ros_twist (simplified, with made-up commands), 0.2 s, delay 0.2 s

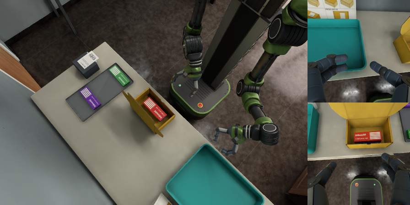R 464 52 997, 52 4 -85, 6 -100 -1, 107, tips 0 -63 145, 12 62 147, -12 62 147. L 540 390 967, 72 -10 -68, -13 -99 1, 47, tips 0 33 131, 12 -31 132, -12 -31 132. Base. Camera 865 247 1943, -23 -23 -94, -74 67 2

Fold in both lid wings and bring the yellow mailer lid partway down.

right_twist: {linear: {x: 0.149, y: -0.179, z: -0.005}, angular: {x: 0.07, y: -0.26, z: 0.43}}
right_gripper: {position: 0.073}
right_thumb: {thumb_x: 0.000, thumb_y: 0.036, thumb_z: -0.010}
right_index: {index_x: 0.000, index_y: -0.035, index_z: -0.010}
right_middle: {middle_x: 0.000, middle_y: -0.033, middle_z: -0.007}
left_twist: {linear: {x: 0.108, y: -0.205, z: 0.022}, angular: {x: -0.01, y: -0.06, z: -0.45}}
left_gripper: {position: 0.050}
left_thumb: {thumb_x: 0.000, thumb_y: 0.000, thumb_z: 0.000}
left_index: {index_x: 0.000, index_y: 0.000, index_z: 0.000}
left_middle: {middle_x: 0.000, middle_y: 0.000, middle_z: 0.000}
cmd_vel: {linear: {x: 0.000, y: 0.000}, angular: {z: 0.00}}
